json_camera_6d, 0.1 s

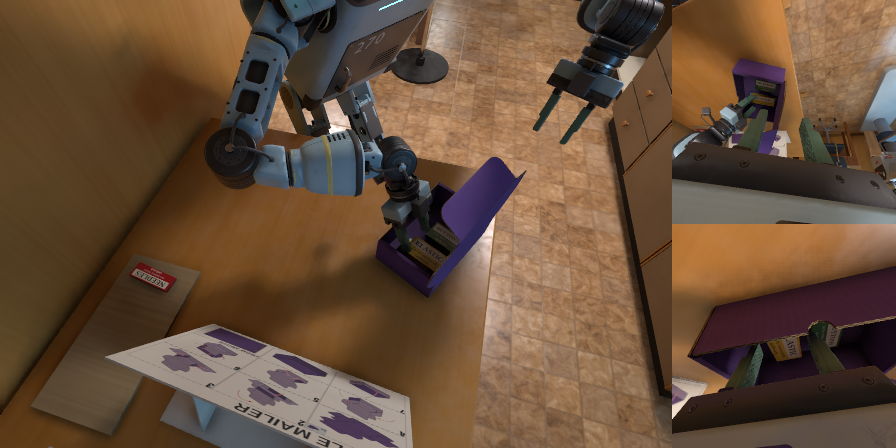R 181 28 871, 31 76 58, 67 -61 43, 63. L 426 -183 754, -32 79 52, 72 56 -40, 45. Base. Camera 1544, 1 -57 -82
{"right": {"position": [0.181, 0.028, 0.871], "rotation": [-0.677, -0.249, 0.693, 0.667, -0.606, 0.434], "gripper": 0.063}, "left": {"position": [0.426, -0.183, 0.754], "rotation": [0.610, -0.252, 0.751, 0.725, 0.560, -0.401], "gripper": 0.045}, "base": [0.000, 0.000, 0.000]}

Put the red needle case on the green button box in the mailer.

{"right": {"position": [0.163, -0.003, 0.839], "rotation": [-0.620, -0.299, 0.725, 0.729, -0.560, 0.393], "gripper": 0.063}, "left": {"position": [0.427, -0.183, 0.754], "rotation": [0.610, -0.252, 0.751, 0.725, 0.560, -0.401], "gripper": 0.045}, "base": [0.000, 0.000, 0.000]}
